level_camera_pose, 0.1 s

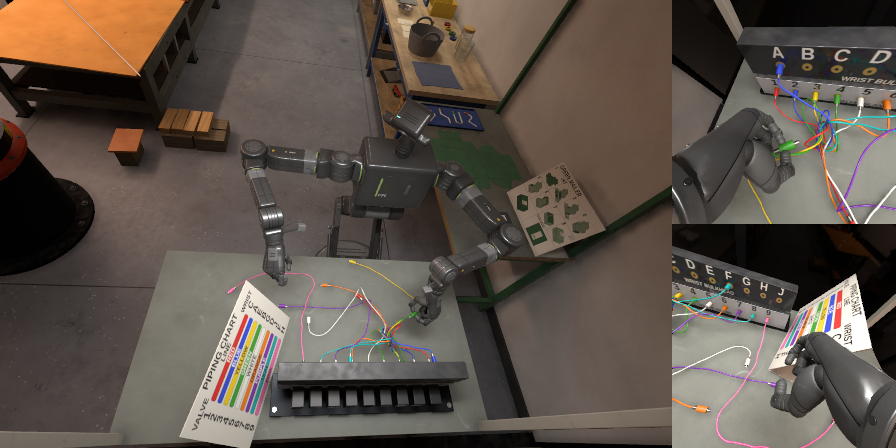R -17 1003 461, 36 93 -5, -14 0 -99, 14, tips 18 27 106, 17 68 107, 7 43 74, -10 40 66, -21 40 59. L 444 1054 365, -46 89 4, -55 -33 77, 2, tips 18 -34 106, 19 -58 107, 7 -45 63, -10 -43 55, -22 -42 50. Base. Camera 2057, 12 81 57, 99 -15 0
R496751365536593495486500401014t500500500i500500500m500500500r500500500l500500500 L611763341454589504445467577002t500500500i500500500m500500500r500500500l500500500 B500500500

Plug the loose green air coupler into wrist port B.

L610762338453588497432466565000t500496498i500506497
